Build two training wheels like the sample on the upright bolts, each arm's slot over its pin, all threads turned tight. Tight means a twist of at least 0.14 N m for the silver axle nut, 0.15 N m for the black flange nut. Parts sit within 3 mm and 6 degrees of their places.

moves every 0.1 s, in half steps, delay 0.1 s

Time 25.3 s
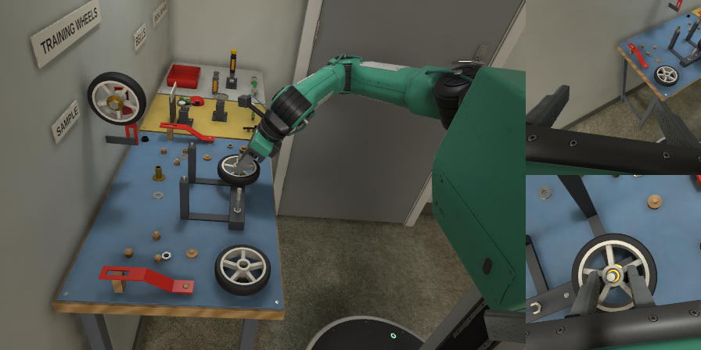C538 R503632428455589510519499598036e575589503 L541551272428558536556518581110e606587194

R475458520496520495500e477486492
R453462534494540491497
R432476547494558491500
R421494554494568491500
R418506559497568493500
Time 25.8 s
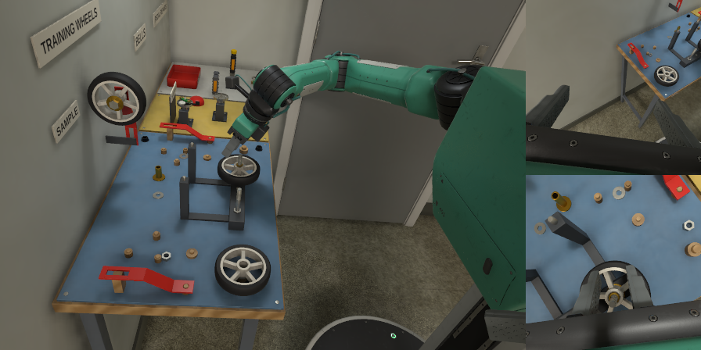C538 R491624436464592519549501587033e565589498 L541551272428558536556518581110e606587194

R415512560500566496500
R417518561503568499500
R419524557504570500500
R430532550508566503500e442508446
R443540542508558505500e450494456
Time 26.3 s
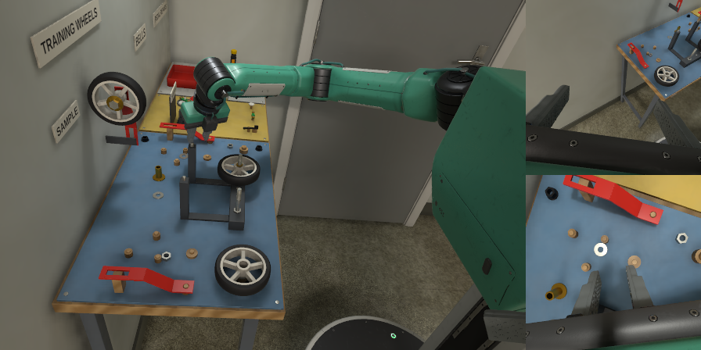C538 R469629451485592535591499542033e550593485 L541551272428558536556518581110e606587194

R463538529508542505500e467494470
R483534515507524504500
R497520505505510503500
hold
R502500501
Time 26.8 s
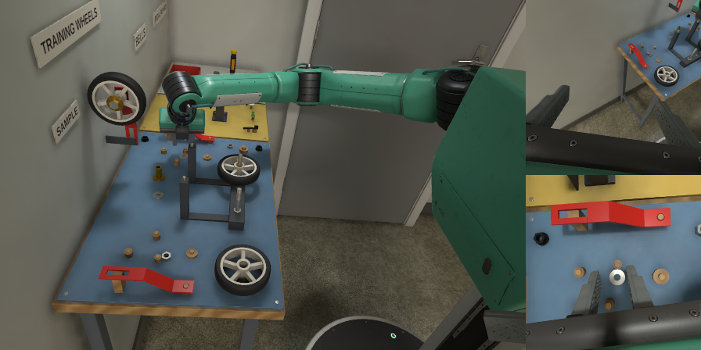C538 R462637456493590544599500516033e545593481 L541551272428558536556518581110e606588194

hold
hold
hold
R503512502
R503526502
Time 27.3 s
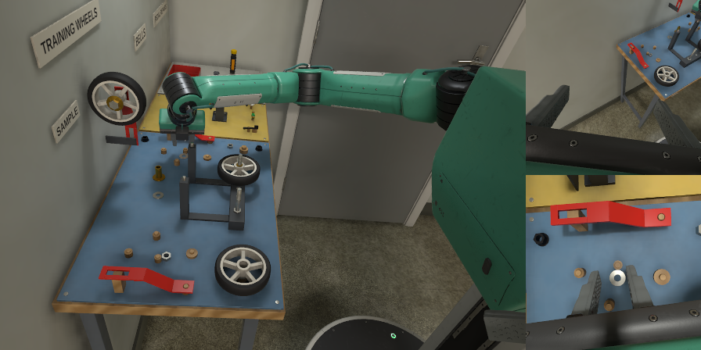C538 R462638456493590544599500517033e546593481 L541551272428558537556518581110e606588194

R503538502
R503538502
R503532502
R503520499
hold
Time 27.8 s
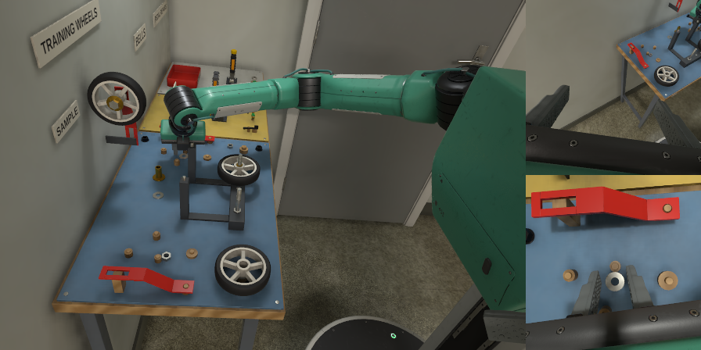C538 R462646457493589544599500517033e547596480 L541551272428558537556518581110e606588194

R501508498497500501500
R501508498497500501467
hold
hold
hold
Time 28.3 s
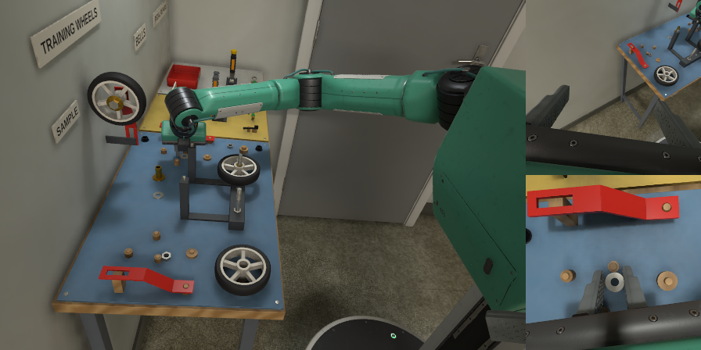C538 R463646457493590544599500517024e547596480 L541551272427558537556518581110e606588194

hold
hold
R502488501
R507466500497496501500
R525436494496484500500
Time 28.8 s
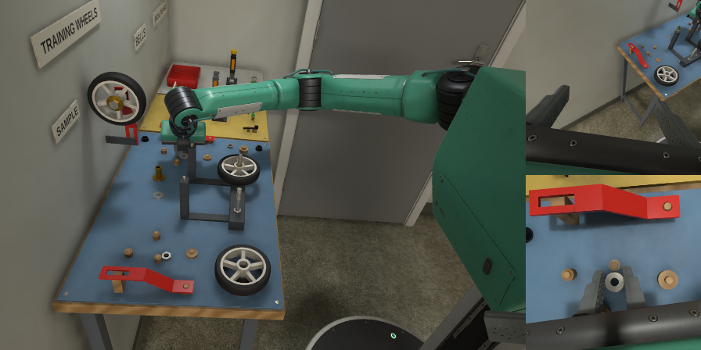C538 R463644456492590543598500518024e547595481 L540552272428559536556518581110e606588194

R547420485491472499500
R568422472489458498500
R581436459492448497500
R587450444496442500500
R586456436497440501500
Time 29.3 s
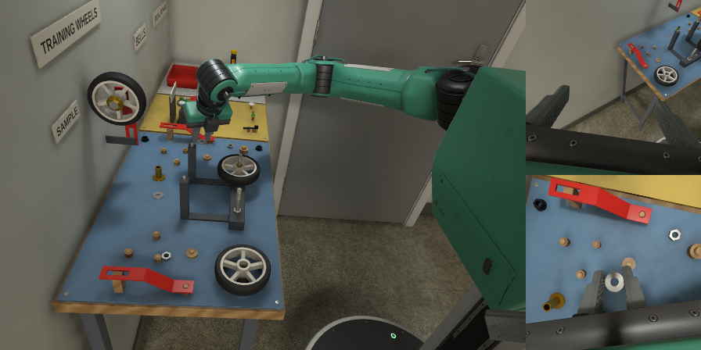C538 R479626448478592532585502553024e559589494 L541551272428558537556518581110e606588194

R588460432502438501500
R588464432503438502500
R583474436505444503500
R573484444507450504500
R557496455505462503500
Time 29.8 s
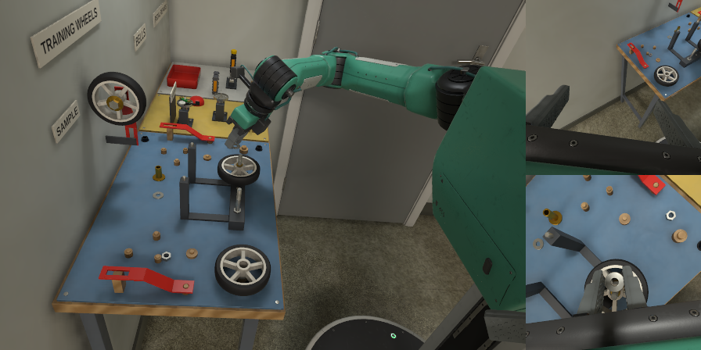C538 R500618432462590519547501588024e567585500 L541551272428558537556518581110e606588194

R541502469503474502500
R522504483502486501500
hold
hold
hold
R487500506
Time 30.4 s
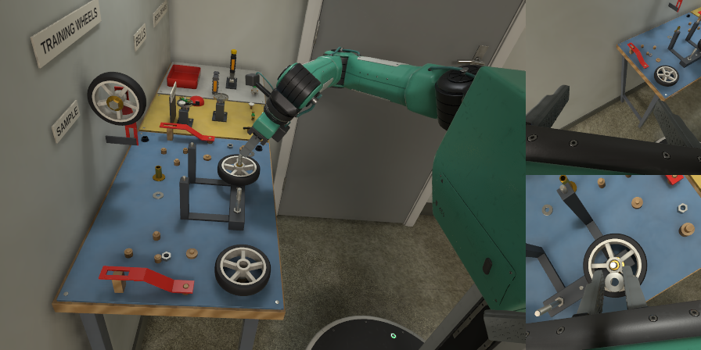C538 R506619427459590516536500593024e569585501 L541551272428558537556518581110e606587194

R476504511
R476508511
R483510508
R492512505
R499516502
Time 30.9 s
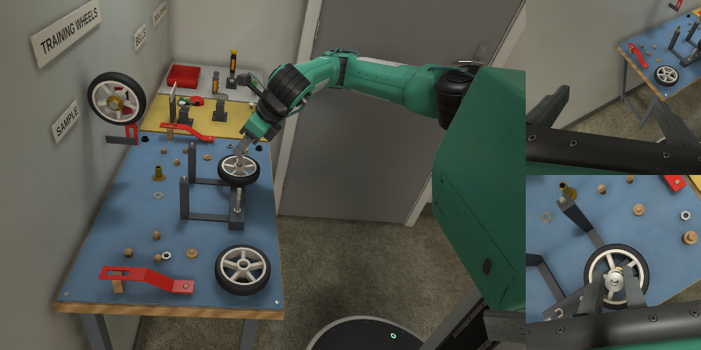C538 R501621429459590516536500593024e568586501 L541551272428558536556518581110e606588194

R502524501e503502502
R502532501
R502532501
R502524501
R502512501
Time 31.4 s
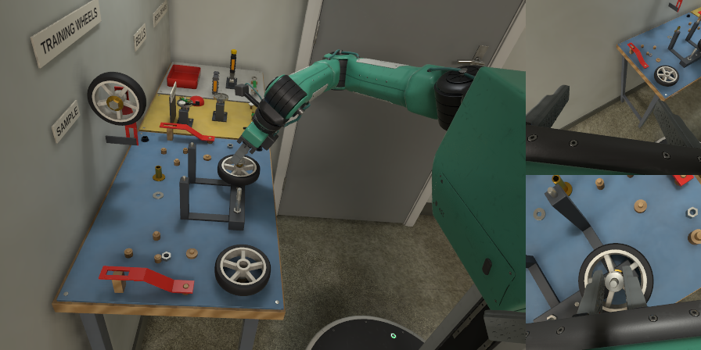C538 R501628429459590516536500593024e570587501 L541551272428558536556518581110e606587194

hold
hold
hold
R502500501500500500510
R502500501500500500509
hold
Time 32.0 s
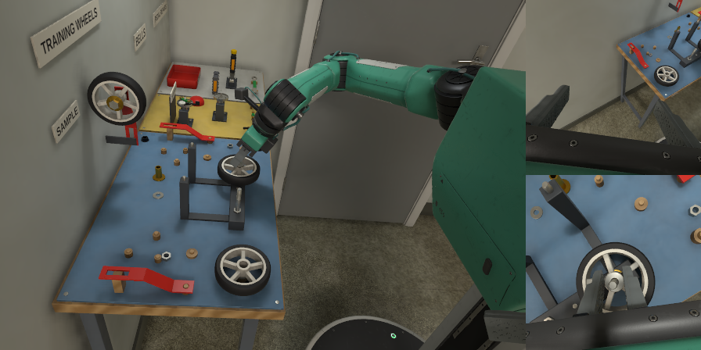C538 R501629430459590516536500593034e570587501 L541551272428558537556518581110e606587194

hold
R503498499
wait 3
R502484501
R501466503
R498452518500502500500
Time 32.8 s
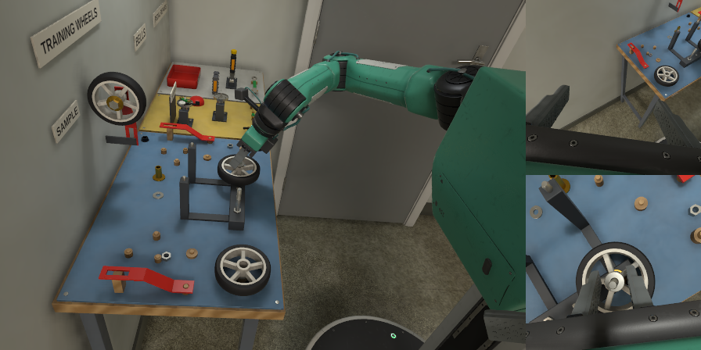C538 R500627430459590516536500593033e569586501 L541551272428558536556518581110e606587194

R497452538500504500500
R492480566498506499500
R489514585498508499500
R487536596498508499500
R487540596500508500500
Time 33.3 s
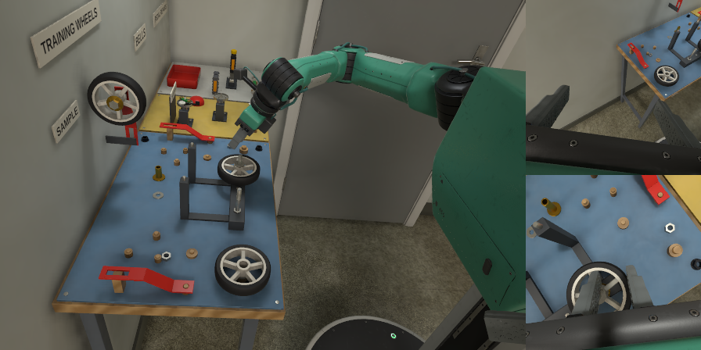C538 R498623444460590517541500591033e580581508 L541551272428558537556518581110e606588194

R486542593500508500500
R487540589501510498500
R489536581499508497500
R491530570500506500500
R493522552500506500500
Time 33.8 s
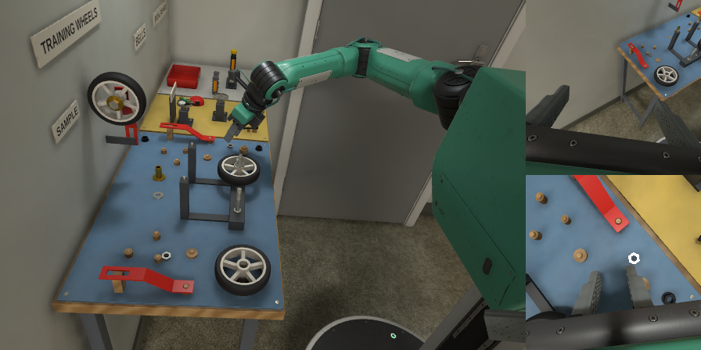C538 R494634467463591519547500588033e590577511 L541551272428558537556518581110e606587194

R497516534500504500500
R498506518
hold
hold
hold
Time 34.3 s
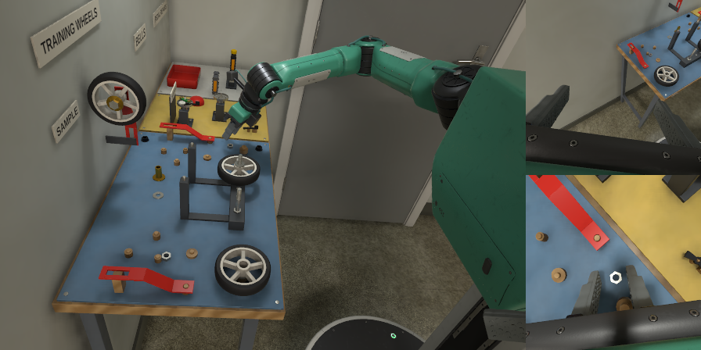C538 R493637473464591520549500587033e592577512 L541551272428558536556518581110e606587194

hold
hold
R501498498
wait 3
R503510499500500500492
R504524500
R504532500
R504532500
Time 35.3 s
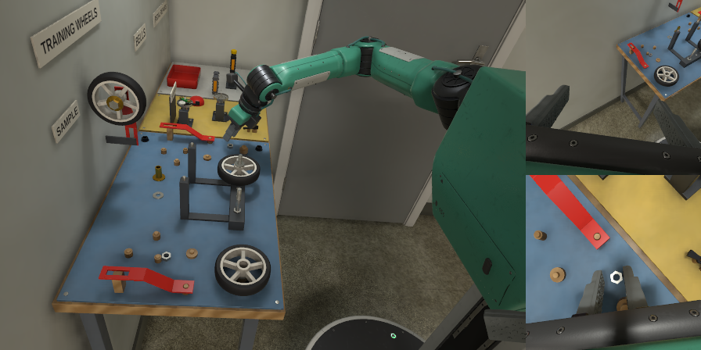C538 R493640473464591520549500587025e591578512 L541551272428558536556518581110e606587194

R503526499e494500498
R503518499e494498498
R500506500e498504499
Re498504499
hold
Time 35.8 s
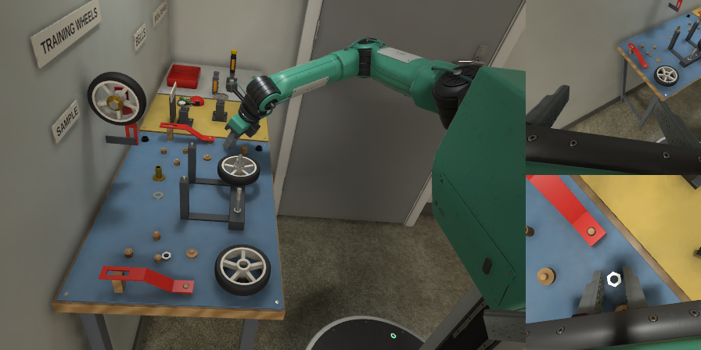C538 R493646473464591520549500587025e591578511 L541551272428558537556518581110e606588194

hold
hold
R503498499500500500475
hold
hold
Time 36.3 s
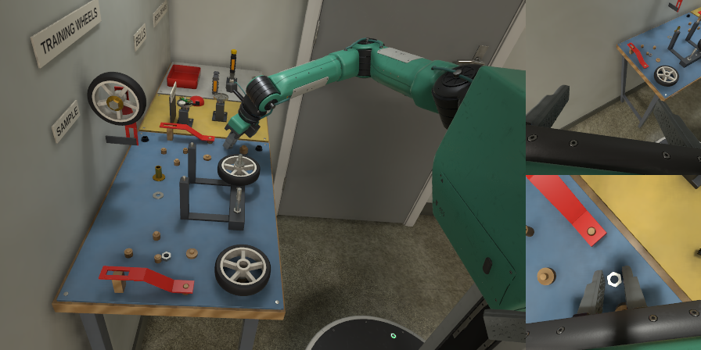C538 R494646473464591520549500587016e591578511 L541551272428558536556518581110e606588194

hold
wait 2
R501482498
R503464495
R509444478500498500500
R515434457500496500500
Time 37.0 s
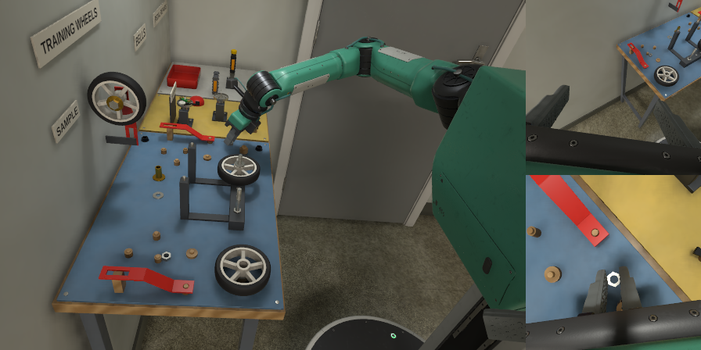C538 R494639471464591520548500587016e591577512 L541551272428558536556518581110e606588194

R521434433500494500500
R525442419500492500500
R528448411500492500500
R530452408500492500500
R530454408500492500500
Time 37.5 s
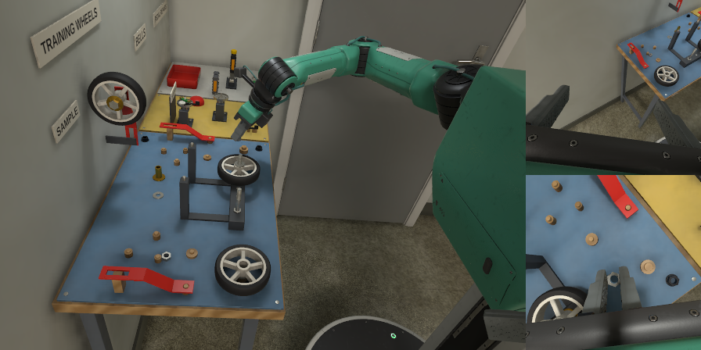C538 R500624451462591518543500590016e585578509 L541551272428558536556518581110e606588194

R527458408500492500500e441514477
R522468412500492500500
R519480422500492500500
R512494439
R507502459498496499500
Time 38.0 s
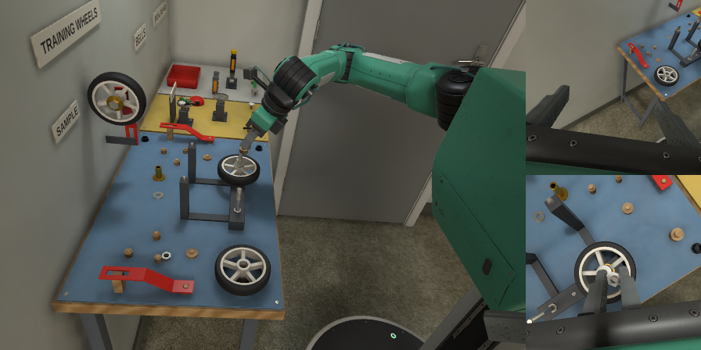C538 R505618430461591515537500593016e570583503 L541551272428558536556518581110e606587194

R503502481
R502500494
hold
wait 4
R503500502
hold
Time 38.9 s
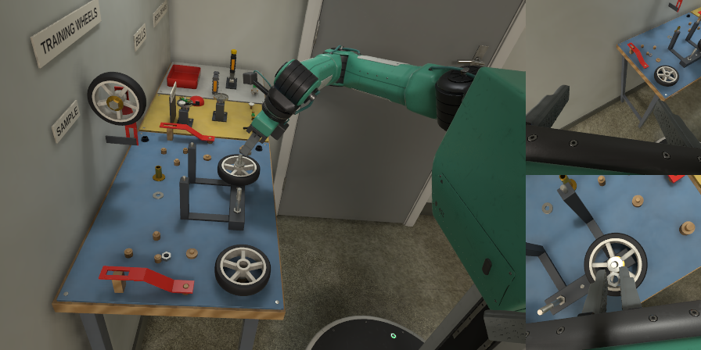C538 R505618427461591514536501593016e568584501 L541551272428558537556518581110e606587194

hold
R502498501
hold
R495498504
R483502508
R480506509
R483510508
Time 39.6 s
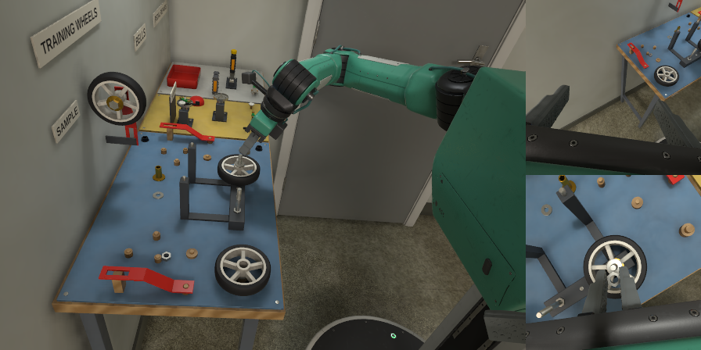C538 R503619428461591514536501593016e568584501 L541551272428558537556518581110e606587194

R491510504502500501500
R498512503
R502518501
R502524501
R502526501
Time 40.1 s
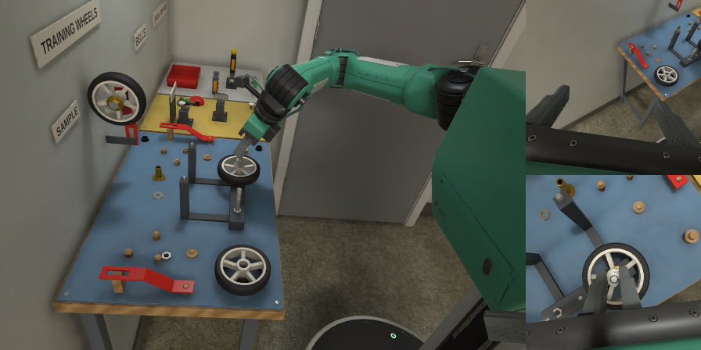C538 R501623429461591515536500593016e569586501 L541551272428558537556518581110e606587194

R502522501
R502514501
R502506501
hold
hold
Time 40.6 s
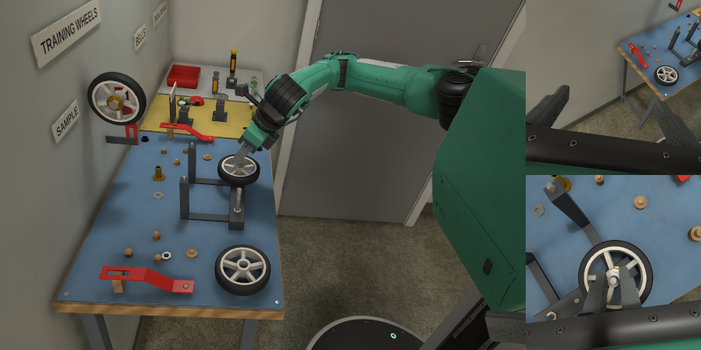C538 R501627429461591515536500593016e569587501 L541551272428558537556518581110e606587194

R502504501500500500511
hold
hold
hold
R503494499506480494500
R503494499521440482500
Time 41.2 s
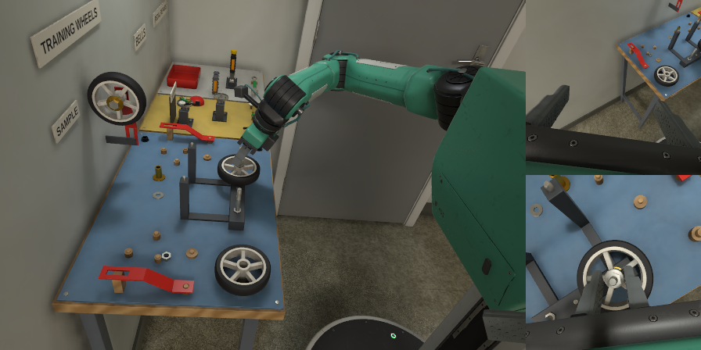C538 R501627429461591515535499594027e569587501 L541551272428558536556518581110e606587194

R503496499530410474500
R503498499532400473500
R503498499529398473500e492476502
R504500500526398474500
R503500502524396477500
